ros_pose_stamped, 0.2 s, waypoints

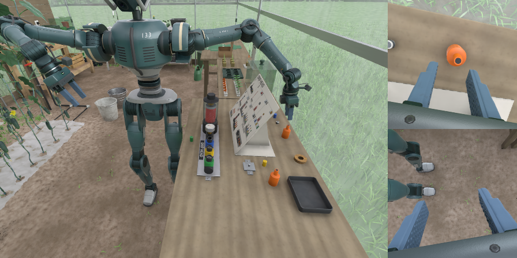R 381 -173 304, -6 43 -90, 99 16 1, 66. L 163 760 129, 2 17 -98, 100 -5 1, 38. Base. Camera 1075 345 648, -82 -7 -56, -7 100 -1
right_pose: {position: {x: 0.3812, y: -0.1734, z: 0.3036}, orientation: {x: -0.632, y: -0.743, z: -0.145, w: 0.166}}
right_gripper: {position: 0.0656}
left_pose: {position: {x: 0.1629, y: 0.7598, z: 0.1288}, orientation: {x: -0.720, y: -0.688, z: -0.067, w: 0.055}}
left_gripper: {position: 0.0380}
base: {forward: 0.0000, left: 0.0000, turn_left: 0.000}

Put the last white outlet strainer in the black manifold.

right_pose: {position: {x: 0.3812, y: -0.1736, z: 0.3034}, orientation: {x: -0.632, y: -0.743, z: -0.146, w: 0.166}}
left_pose: {position: {x: 0.1028, y: 0.7610, z: 0.1206}, orientation: {x: -0.623, y: -0.777, z: -0.062, w: 0.069}}
base: {forward: 0.0002, left: -0.0001, turn_left: 0.000}
